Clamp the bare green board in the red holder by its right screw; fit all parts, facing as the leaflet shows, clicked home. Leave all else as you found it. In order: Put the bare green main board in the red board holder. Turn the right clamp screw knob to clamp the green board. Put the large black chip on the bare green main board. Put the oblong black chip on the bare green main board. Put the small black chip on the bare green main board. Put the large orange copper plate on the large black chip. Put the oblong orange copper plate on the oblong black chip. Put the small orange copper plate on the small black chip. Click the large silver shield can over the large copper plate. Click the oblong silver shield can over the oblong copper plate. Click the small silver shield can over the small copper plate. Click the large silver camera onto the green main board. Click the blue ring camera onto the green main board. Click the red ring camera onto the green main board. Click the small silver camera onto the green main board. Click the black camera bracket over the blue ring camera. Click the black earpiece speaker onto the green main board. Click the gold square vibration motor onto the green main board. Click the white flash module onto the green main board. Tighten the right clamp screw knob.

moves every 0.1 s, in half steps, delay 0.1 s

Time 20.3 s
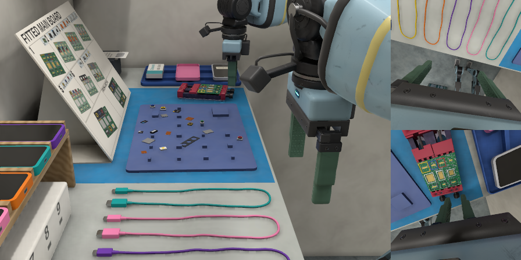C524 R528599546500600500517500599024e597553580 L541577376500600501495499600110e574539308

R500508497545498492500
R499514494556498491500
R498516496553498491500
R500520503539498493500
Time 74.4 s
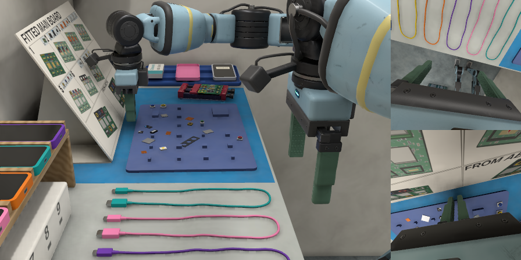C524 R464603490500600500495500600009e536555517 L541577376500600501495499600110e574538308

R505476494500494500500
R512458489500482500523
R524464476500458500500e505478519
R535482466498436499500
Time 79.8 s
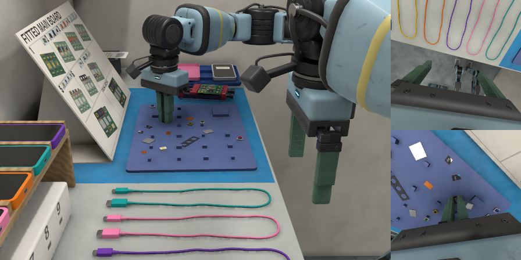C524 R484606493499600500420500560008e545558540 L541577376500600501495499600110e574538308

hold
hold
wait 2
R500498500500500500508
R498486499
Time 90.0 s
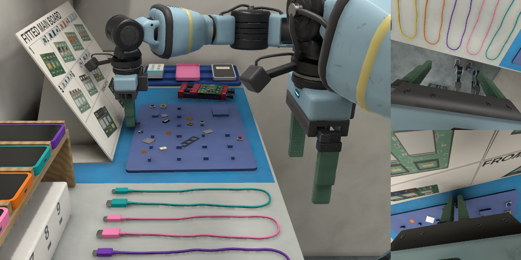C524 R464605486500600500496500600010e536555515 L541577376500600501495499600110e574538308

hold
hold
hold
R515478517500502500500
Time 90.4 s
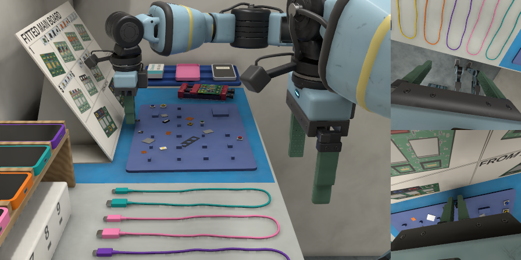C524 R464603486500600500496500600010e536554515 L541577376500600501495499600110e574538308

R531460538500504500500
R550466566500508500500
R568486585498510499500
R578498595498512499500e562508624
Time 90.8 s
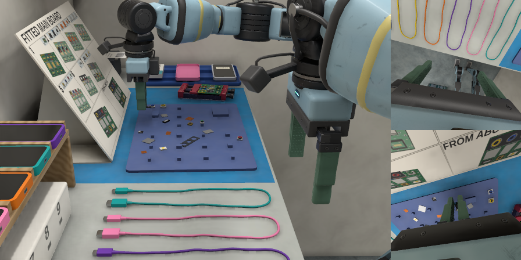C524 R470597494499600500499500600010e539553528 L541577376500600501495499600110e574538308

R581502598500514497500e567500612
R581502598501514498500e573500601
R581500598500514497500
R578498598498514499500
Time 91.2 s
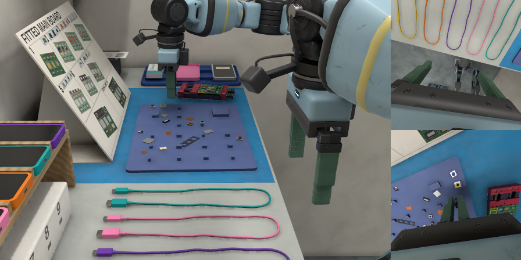C524 R489597517499600500510500600010e554554553 L542577376500600501495499600110e574538308

R579502596498514499500
R571500585498512499500
R558502572501510498500
R542508554501506498500
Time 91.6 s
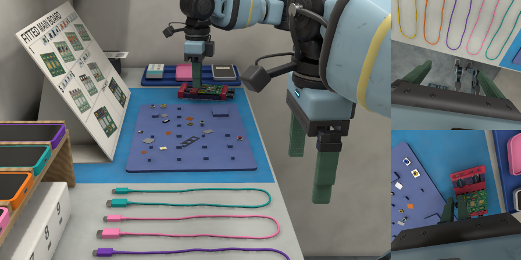C524 R503597535499600499518501598010e572555569 L542577376500600501495499600110e574538308

R528516535500504497500
R516514518
R505506507
hold
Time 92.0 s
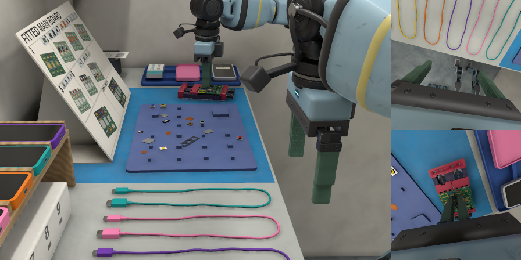C524 R510599543500600500522500598010e580555574 L541577376500600501495499600110e574538308

hold
hold
hold
hold
R500502500
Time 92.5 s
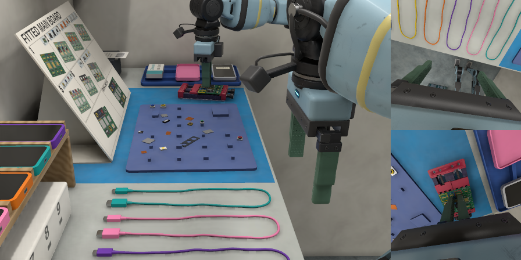C524 R510600544500600500522500598010e580555574 L541577376500600501495499600110e574538308

R499504502
R500506503
R500506500
R500506500502502501500
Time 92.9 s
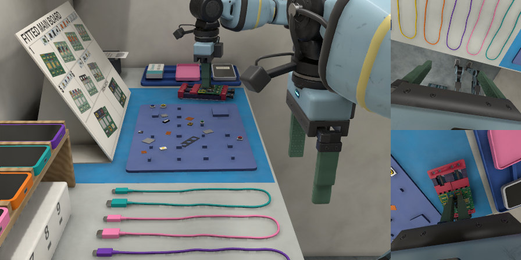C524 R510600544500600500522500598010e580555574 L541577376500600501495499600110e574538308

hold
hold
hold
hold
hold
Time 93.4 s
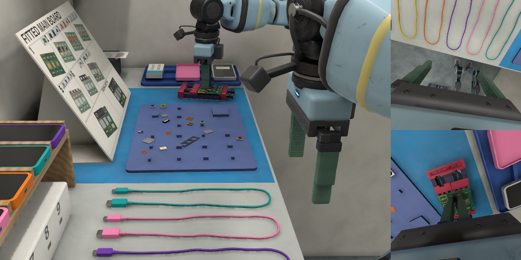C524 R510601544500600500523500597010e580556574 L541577376500600501495499600110e574538308

R501498498
hold
R500502500
hold
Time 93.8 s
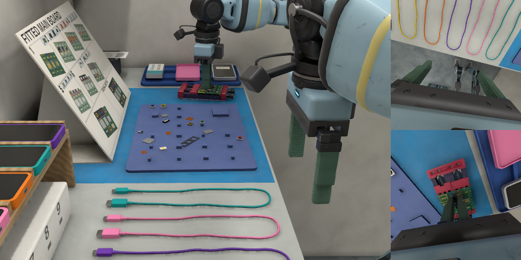C524 R510601544500600500523500597010e580556574 L541577376500600501495499600110e574538308

hold
hold
hold
R500500500500498500505
hold
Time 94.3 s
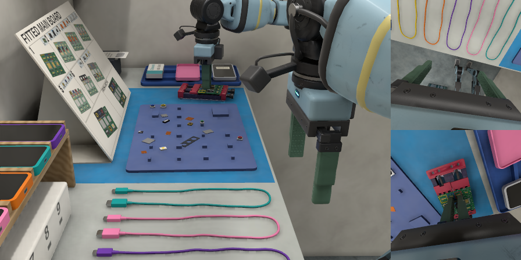C524 R510601544500600500523500597010e580556574 L541577376500600501495499600110e574538308

hold
hold
R500498500500500500508
R500490500
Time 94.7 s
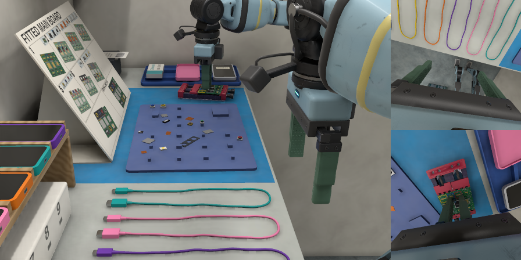C524 R510601544500600500522500598015e580556574 L541577376500600501495499600110e574538308

R500480500
R500484500
hold
hold
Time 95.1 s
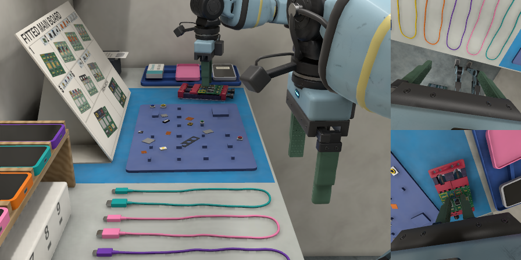C524 R510598544500600500522500598023e580555574 L541577376500600501495499600110e574538308

hold
hold
hold
hold
R485492478
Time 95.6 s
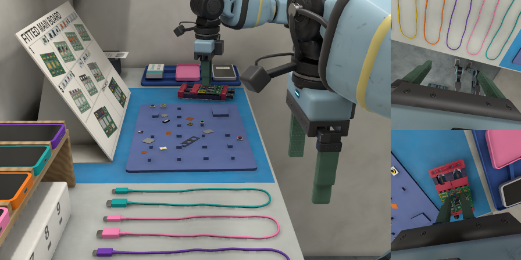C524 R510598544500600500522500598023e580555574 L541577376500600501495499600110e574538308

R469484452498498499484e457494476
R453488427498492496500e434490460
R445496412499490494500
R441500404501488493500
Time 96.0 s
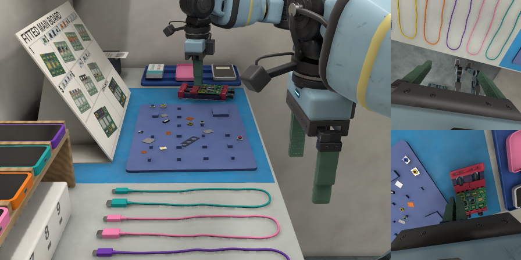C524 R502596532502600499518500598004e572554569 L542577376500600501495499600110e574538308

R439500403499488494500
R439502403499488494500
R438500404499488494500
R438500404499488494500
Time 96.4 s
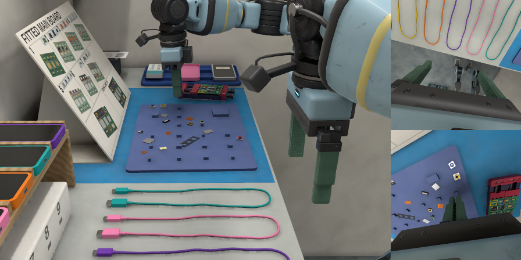C524 R489596511507600500509500600004e553554552 L541577376500600501495499600110e574538308

R440500406499488494500e440488393
R443500408499490494500e447482386
R445500412500490497500
R450502424500490497500
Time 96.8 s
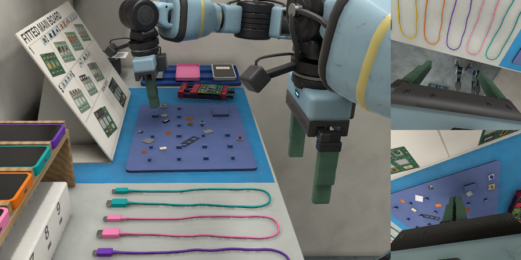C524 R477596491512599500501500600004e540552529 L541577376500600501495499600110e574538308

R456502437500492497500
R471512456501496498500
R483520473
R490516490
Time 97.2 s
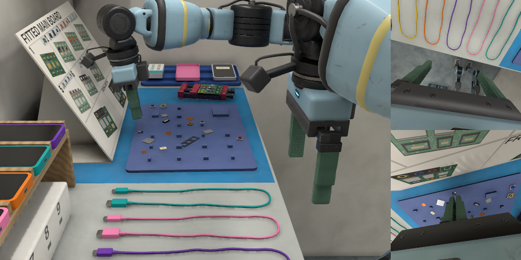C524 R470597479515599500496500600004e534550503 L541577376500600501495499600110e574538308

hold
R499502502
hold
hold
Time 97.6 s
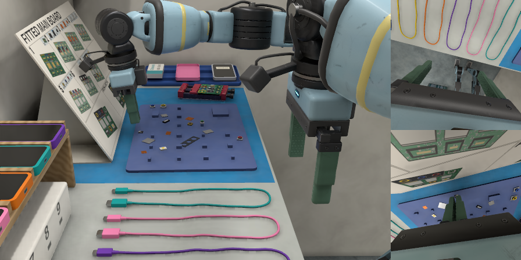C524 R468600477514599500496500600004e534551499 L541577376500600501495499600110e574538308

hold
hold
R516510500500504500500
R533520501500508500500
R537526502498508499500
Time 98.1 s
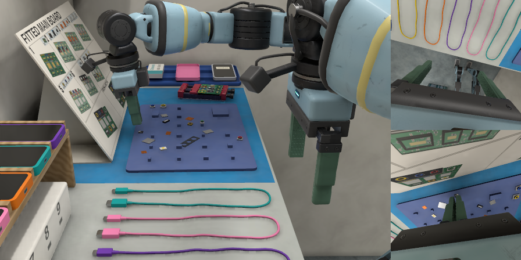C524 R470600477514599500497500600004e534552503 L541577376500600501495499600110e574538308

R526526500498506499500
R514524498
hold
hold
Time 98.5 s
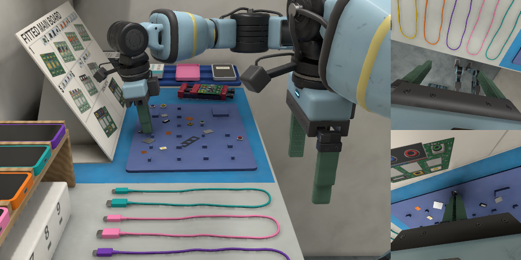C524 R475606477514599499502500600004e535557513 L541577376500600501495499600110e574538308

R500502500
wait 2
R497502500501494498500
R493502502501488498500
R490502503501490498500
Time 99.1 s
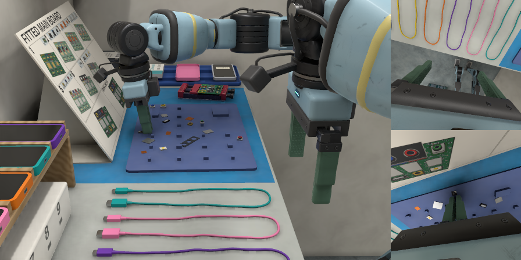C524 R475606477515599500500500600004e535557513 L542577376500600501495499600110e574538308

R489502501
R487502500498500499500
R487502500498500499500
R490500500
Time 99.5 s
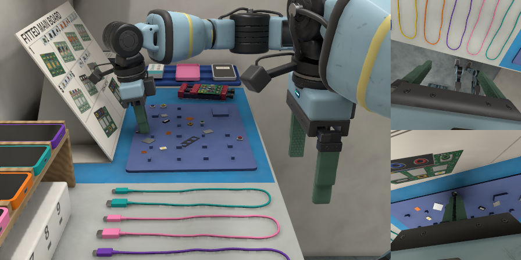C524 R473606478516599500496500600004e535556508 L542577376500600501495499600110e574538308

R493500499501500498500
R496500499
hold
R498498499
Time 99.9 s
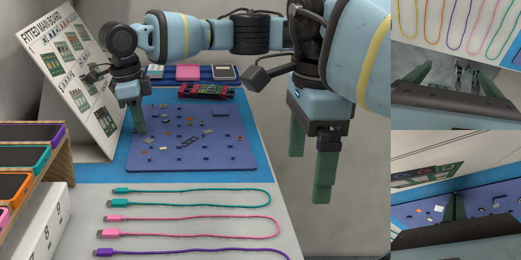C524 R472606477518598501496500600004e534555504 L542577376500600501495499600110e574538308

R497494500500500503500
R486490499500500510500
R473490499499500520521
R467496499500500523500
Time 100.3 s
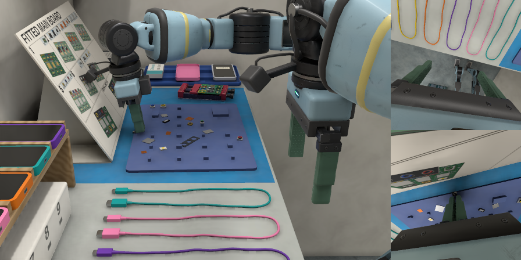C524 R470605477514599501496500600004e534555505 L541577376500600501495499600110e574538308

R469500501498500522500
R480502499
R493500499499500504500
hold
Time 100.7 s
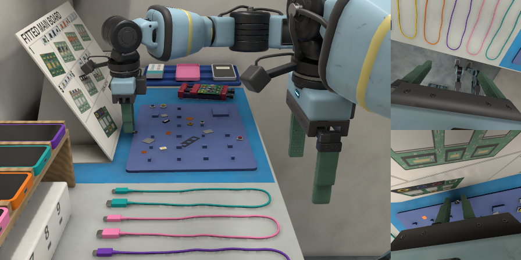C524 R464604477500600500496500600025e535555508 L541577376500600501495499600110e574538308

hold
hold
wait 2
R500506500500500500491
R499510502
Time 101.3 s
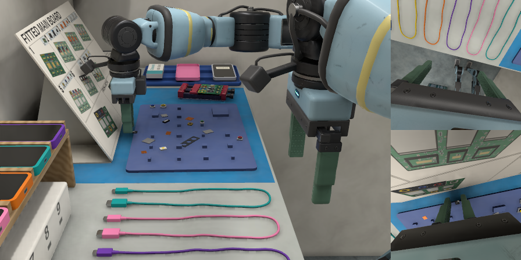C524 R464604477500600500496500600025e535555508 L541577376500600501495499600110e574538308

R499510502
R500508500
R501506498
R502504501
